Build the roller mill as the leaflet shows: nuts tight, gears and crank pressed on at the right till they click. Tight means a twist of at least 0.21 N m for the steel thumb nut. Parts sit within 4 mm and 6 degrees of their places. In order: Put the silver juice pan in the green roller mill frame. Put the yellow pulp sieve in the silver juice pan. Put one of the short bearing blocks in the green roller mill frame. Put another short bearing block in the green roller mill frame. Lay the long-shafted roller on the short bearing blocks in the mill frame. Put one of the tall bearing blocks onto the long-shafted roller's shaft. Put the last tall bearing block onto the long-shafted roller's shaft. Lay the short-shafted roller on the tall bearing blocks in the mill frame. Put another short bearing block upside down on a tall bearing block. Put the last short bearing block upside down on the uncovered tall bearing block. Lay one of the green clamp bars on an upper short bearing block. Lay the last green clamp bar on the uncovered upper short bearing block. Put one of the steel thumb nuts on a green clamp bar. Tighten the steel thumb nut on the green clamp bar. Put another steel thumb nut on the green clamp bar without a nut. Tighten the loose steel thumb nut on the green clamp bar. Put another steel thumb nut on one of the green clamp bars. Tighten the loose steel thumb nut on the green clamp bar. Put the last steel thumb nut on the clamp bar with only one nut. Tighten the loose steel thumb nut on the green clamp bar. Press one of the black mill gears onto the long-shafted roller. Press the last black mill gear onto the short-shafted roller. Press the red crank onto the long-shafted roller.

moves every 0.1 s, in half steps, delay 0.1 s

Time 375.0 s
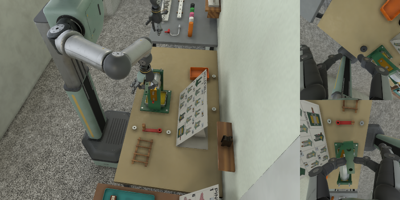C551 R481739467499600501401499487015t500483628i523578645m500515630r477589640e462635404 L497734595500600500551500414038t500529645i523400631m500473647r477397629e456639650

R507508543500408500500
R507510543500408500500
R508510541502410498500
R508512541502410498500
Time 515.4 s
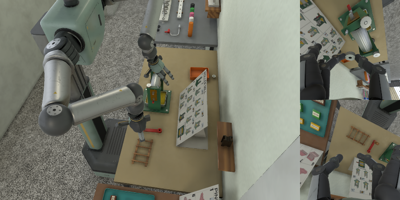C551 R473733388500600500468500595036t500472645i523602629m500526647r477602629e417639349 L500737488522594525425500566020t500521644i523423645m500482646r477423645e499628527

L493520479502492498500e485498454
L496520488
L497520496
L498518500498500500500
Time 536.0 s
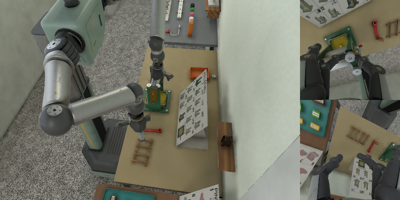C551 R473733388500600500468500595036t500472645i523602629m500526647r477602629e417640349 L498752483501600500427501431021t500520645i523422645m500482646r477422645e501629536

L495500505500604502500
L495500507500598500500
L495498507500562500500
hold
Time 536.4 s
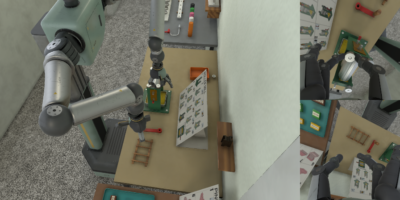C551 R473733388500600500468500595036t500472645i523602629m500526647r477602629e417640349 L497752482501600500401501490021t500520644i523422645m500482647r477422645e500624532

hold
hold
L498500502500500500500
hold
L497500505
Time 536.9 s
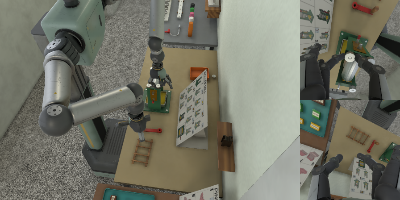C551 R473733388500600500468500595036t500472645i523602629m500526647r477602629e417640349 L498752482500600500400500492021t500520644i523422645m500482646r477422645e500624532

hold
L498500502500500500500
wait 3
L497500505500498500500t500490496m500515494
L497498507500496500500t500497499m500505499
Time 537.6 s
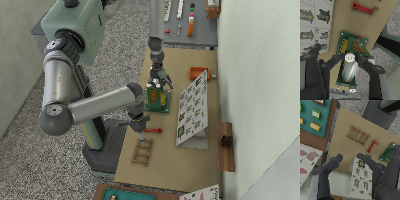C551 R473733388500600500468500595036t500472645i523602629m500526647r477602629e417640349 L498752482500600500400500492021t500520644i523422645m500482646r477422645e500624532

L497498507500496500500t500501500m500499500
L497500507502490500500
L497500505500456500500t500501500
L498500502500420500500t500501500m500500499
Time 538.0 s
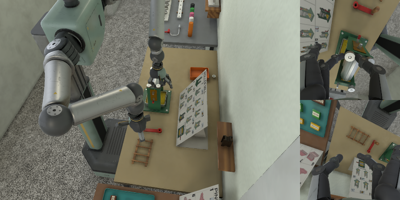C551 R473733388500600500468500595036t500472645i523602629m500526647r477602629e417640349 L497752483501600501401501483024t500521645i523422645m500479647r477422645e500625533

L498502502500402500500t500503500m500498500
L498502500500396500500t500503500m500497500
L498500500500394498500t500503500
L498502500500394498500i500494497r500494497e507524519
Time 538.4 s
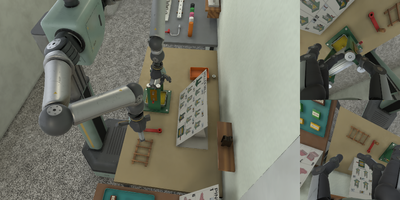C551 R473733388500600500468500595036t500472645i523602629m500526647r477602629e417640349 L497752483500600501439500421029t500524645i523422645m500477647r477422645e502632539

L496502501500396500500t500501500i500485492r500485492
L498502500500396500500i500483491r500483491
L498502502500396498500i500484490r500487491
L498502502500394498500i500489492r500489492
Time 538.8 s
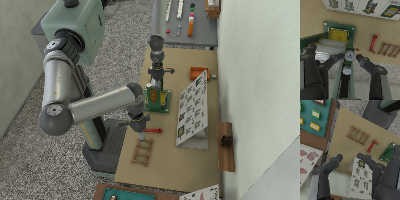C551 R473733388500600500468500595036t500472645i523602629m500526647r477602629e417640349 L497752483500600500514500401031t500525645i523407637m500476647r477407637e504638543

L498500500500396500500i500493494r500495496e502522512
L498500500500396500500
L498500500500394498500r500496496
L498502500500396498500i500497497r500497497
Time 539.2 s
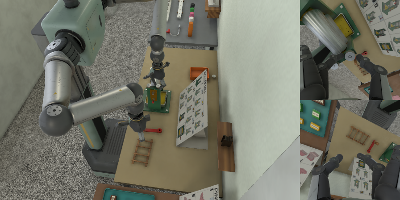C551 R473733388500600500468500595036t500472645i523602629m500526647r477602629e417640349 L497752483500600500580500440031t500525645i523400632m500476647r477400632e504644546

L498502502500396500500r500497497
L498502502500396500500e500524512
L498502502500396500500i500496497
L498500500500396500500e499522506
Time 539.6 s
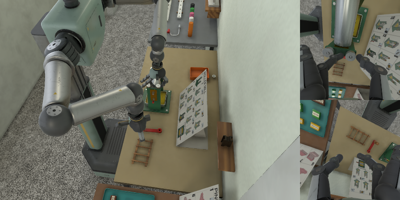C551 R473733388500600500468500595036t500472645i523602629m500526647r477602629e417640349 L497752483501600500599499515031t500525645i523400631m500476647r477401632e504650548

L496502501500396500500i500498498e500502498
L498502502500394498500r500496496e500496498
L498502500500396498500e500504500
L498502502500394500500e500498500
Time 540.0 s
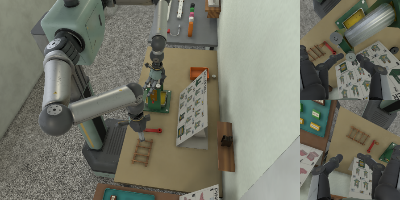C551 R473733388500600500468500595036t500472645i523602629m500526647r477602629e417640349 L497752483501600500558499581031t500525645i523397629m500476647r477400632e504651548

L496500503500396500500e500500500
L498500500500394500500e500504498
L496502503500396500500e500498500
L500500500498396500500e500498502
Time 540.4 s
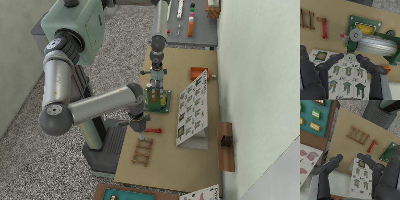C551 R473733388500600500468500595036t500472645i523602629m500526647r477602629e417639349 L497752483500600501483499599031t500525645i523397629m500476647r477400632e504651548

L498502500498394498500
L498502502500400500500e500500500
L498500502500438500500
Le501486494
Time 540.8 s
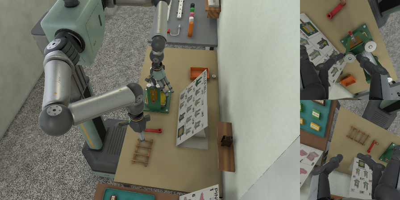C551 R473733388500600500468500595036t500472645i523602629m500526647r477602629e417639349 L497752483500600501422500562031t500525645i523397629m500476647r477400632e504651548

hold
L498500502500500500500
hold
Lt500498500m500502500r500497497
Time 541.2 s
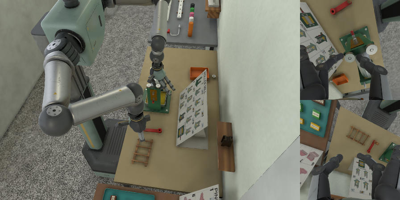C551 R473733388500600500468500595036t500472645i523602629m500526647r477602629e417640349 L497752483500600501419500559031t500525645i523397629m500476647r477400632e504650548

L498502502500502500500t500495500m500506500
hold
L498500502500504500500t500495500m500505500
L498500502500510500500t500499500m500503499
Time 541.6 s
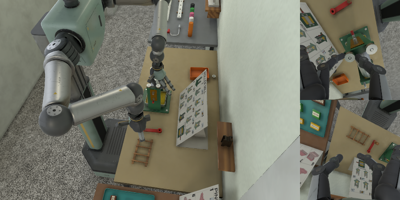C551 R473733388500600500468500595036t500472645i523602629m500526647r477602629e417640349 L497752483500600501420500560024t500521645i523397629m500480647r477401632e504650548

L498502502500544500500t500494498i500503503m500512496r500498498
L498502502500580500500t500489496i500506505m500520492r500502501
L498500502500598500500t500486494i500506505m500523490r500505504
L498500502500604500500i500506505r500505504e500470490
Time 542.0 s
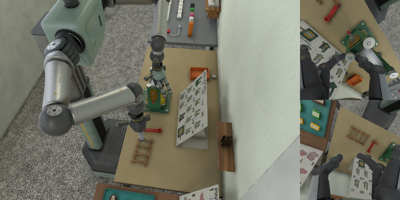C551 R473733388500600500468500595036t500472645i523602629m500526647r477602629e417640349 L497752483500600501459499591021t500520645i523402633m500482646r477406636e504647547

L498500502500606500500t500485494i500506505m500523490r500504503
L498500502500606500500i500506505r500503502
L498500502500606500500i500506504m500522491e498470488
L500500502500606500500
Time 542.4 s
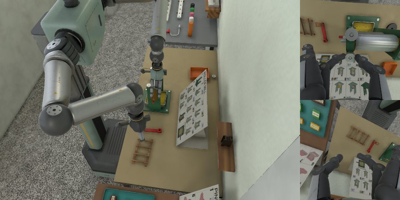C551 R473733388500600500468500595036t500472645i523602629m500526647r477602629e417640349 L497752483501600500537499593020t500520644i523409639m500482646r477410640e504641544

L500500502500606500500i500503502r500502501
L498500500500606500500i500504503e495466483
L498500500500606500500i500505503r500503502
L498498500500606500500i500502501r500504502
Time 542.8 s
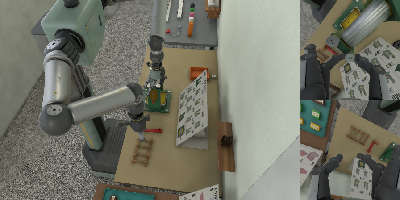C551 R473733388500600500468500595036t500472645i523602629m500526647r477602629e417640349 L497752483501600500592499538020t500520644i523413641m500482646r477413641e503635541

L498500500500604500500
L498500500500606500500i500501500r500502501e493470481
L498498500500606502500i500502501r500503501
L498500500500608502500e497488492
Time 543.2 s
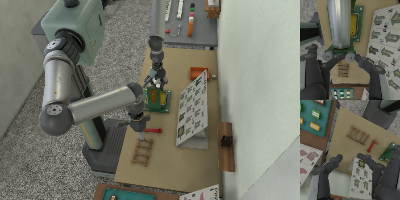C551 R473733388500600500468500595036t500472645i523602629m500526647r477602629e417640349 L498752483500600500592500461020t500520644i523416642m500482646r477416643e502629537

L496500501500606500500i500503502r500503501e500498500
L496498501498604500500i500503501r500504502e501502504
L496500501500606500500
L494500501500606500500e500500500
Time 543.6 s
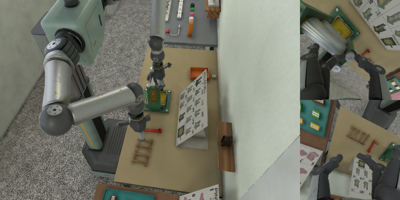C551 R474733388500600500468500595036t500472645i523602629m500526647r477602629e417640349 L498752483500600500536500407020t500520644i523419644m500482646r477421645e501628536

L494498501500604500500i500503501e504508510
L494500501500606502500e500500502
L494500503500606502500e500498500
L494498503500606500500e500500502
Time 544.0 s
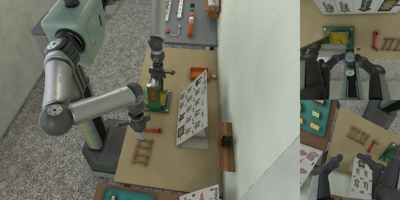C551 R474733388500600500468500595036t500472645i523602629m500526647r477602629e417640349 L498752483500600500459500409020t500520644i523421645m500482647r477422645e501629536

L494500503500606500500e500500502
L494500503500606500500e500498500
L495498505500606502500
L495498505500598502500
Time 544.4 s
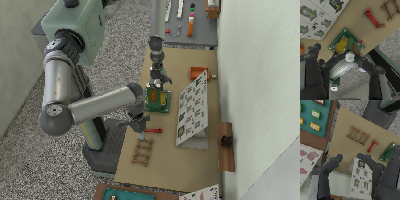C551 R474733388500600500468500595036t500472645i523602629m500526647r477602629e417639349 L498752482500600500406500466021t500520644i523422645m500482647r477422645e501628535

L495500507500560500500
L497498507500522500500
L497498507
hold
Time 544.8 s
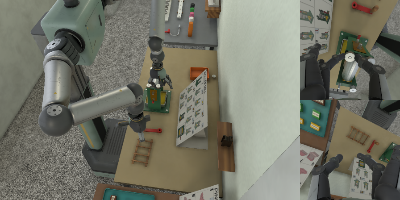C551 R473733388500600500468500595036t500472645i523602629m500526647r477602629e417639349 L497752482500600500400500493020t500520644i523422645m500482647r477422645e500626534

L498500502500500500500
hold
hold
hold
L497500505500498500500t500488496m500520492
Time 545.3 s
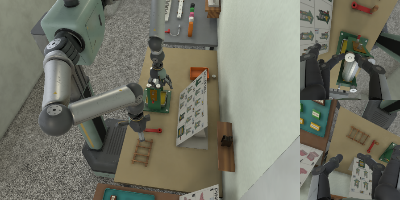C551 R473733388500600500468500595036t500472645i523602629m500526647r477602629e417639349 L498752482500600500400500493020t500520644i523422645m500482647r477422645e500626534

L497498507500496500500t500495498m500509497
Lt500501500m500500501
L497500507500490500500m500499500
L497500505500456500500t500501500
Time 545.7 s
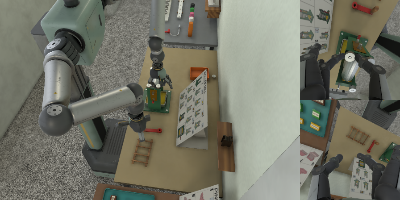C551 R473733388500600500468500595036t500472645i523602629m500526647r477602629e417639349 L497752483500600500401500489024t500521645i523422645m500480648r477422645e501626534

L496500503500420500500m500500499
L498500500500402500500t500502500m500499499
L498502500500394500500t500504500m500497499
L498502500500394500500
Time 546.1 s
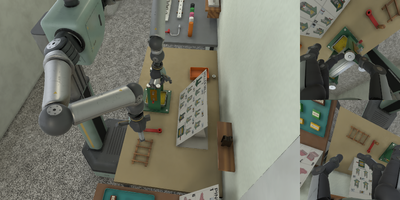C551 R473733388500600500468500595036t500472645i523602629m500526647r477602629e417639349 L497752483500600500430500428028t500523645i523422645m500478647r477422645e502632539

L498502502500394498500t500502500i500494497r500494497e504524514
L498502502500396498500i500485492r500486492
L498500500500394500500i500483490r500483490
L498500500500394500500i500485490r500485490
